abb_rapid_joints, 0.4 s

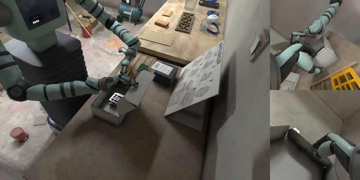R joints 38 21 -47 79 -79 -50 137, 616 -54 197, 96 21 -20, 20 5 98, 0, tips 13 40 102, 18 50 108, 0 50 108. L joints 29 34 -30 88 110 -59 -44, 477 86 70, 13 -45 -89, -25 85 -46, 46, tips 13 -10 105, 18 -69 105, 3 -69 105. Torso joints 324. Base. Camera 810 -451 665, -28 60 -75, 87 49 6
T_ROB_R: MoveAbsJ [37.5,20.8,-46.6,78.7,-78.9,-50.2,136.7], vmax, fine, tool0;
T_ROB_R: g_MoveTo 0.0;
T_ROB_R: Set_thumb [12.7,40.2,101.5];
T_ROB_R: Set_index [18.5,50.3,107.6];
T_ROB_R: Set_middle [0.2,50.1,107.9];
T_ROB_L: MoveAbsJ [29.4,34.5,-29.6,88.3,110.2,-59.4,-43.8], vmax, fine, tool0;
T_ROB_L: g_MoveTo 46.1;
T_ROB_L: Set_thumb [12.5,-10.3,104.7];
T_ROB_L: Set_index [17.6,-69.0,105.2];
T_ROB_L: Set_middle [3.4,-69.0,105.1];
Set_torso [324.2];
Set_base [0.0,0.0,0.0];

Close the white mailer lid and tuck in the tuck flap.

T_ROB_R: MoveAbsJ [29.8,23.7,-44.2,95.6,-68.1,-47.5,118.6], vmax, fine, tool0;
T_ROB_R: Set_thumb [15.9,57.2,91.7];
T_ROB_R: Set_index [15.5,23.8,96.3];
T_ROB_R: Set_middle [4.0,33.3,100.1];
T_ROB_L: MoveAbsJ [29.8,34.4,-30.7,87.5,108.9,-59.7,-43.3], vmax, fine, tool0;
T_ROB_L: g_MoveTo 31.0;
T_ROB_L: Set_thumb [12.6,-10.6,104.8];
T_ROB_L: Set_index [18.3,-48.5,102.1];
T_ROB_L: Set_middle [3.4,-68.0,105.1];
Set_torso [323.3];
Set_base [0.2,0.0,0.0];
